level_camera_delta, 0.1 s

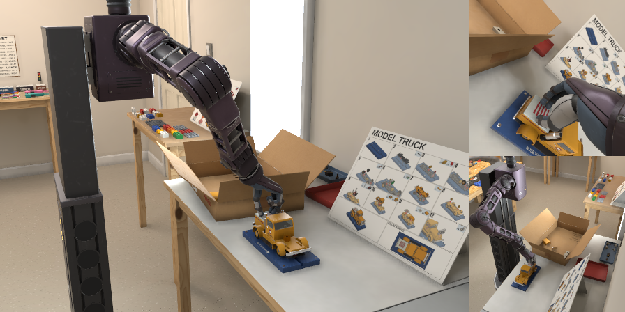R 81 492 1164, 0 100 0, 90 0 43, 19, tips 13 23 104, 20 55 105, 5 55 105, -8 34 55, -18 33 50. Base. Camera 575, 0 28 96, 100 1 0

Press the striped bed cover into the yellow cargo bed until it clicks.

R499509498500500501501t500500501i500500500m500500500r500500500l500500500 B500500500
